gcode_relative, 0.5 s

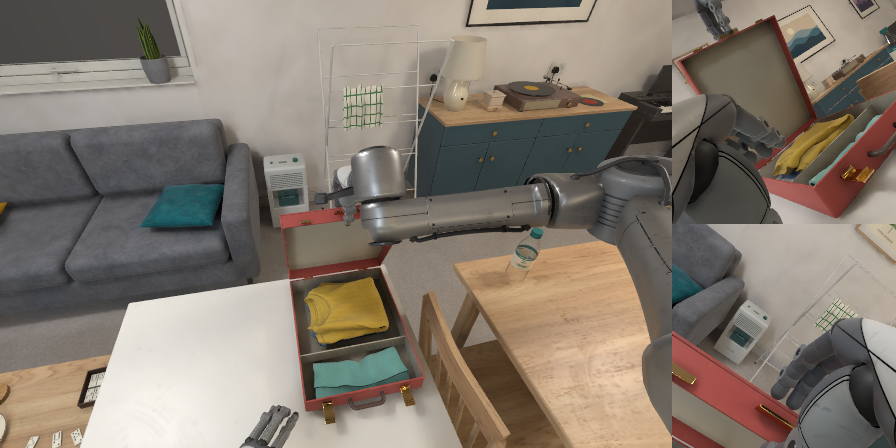R 681 -165 413, 20 -1 -98, 98 -3 20, 37, tips 14 24 134, 25 77 136, 6 77 135, -11 78 132. L 358 40 112, 50 -35 -79, -64 46 -61, 104, tips 9 10 133, 25 -113 135, 6 -113 136, -11 -113 131. Base. Head -13 40. Camera 137 -20 850, 75 -17 -64, -23 -97 0

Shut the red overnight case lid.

T1 G91 G1 X-40.7 Y1.0 Z-20.6 A0.2 B-4.3 C-0.1 S37.1
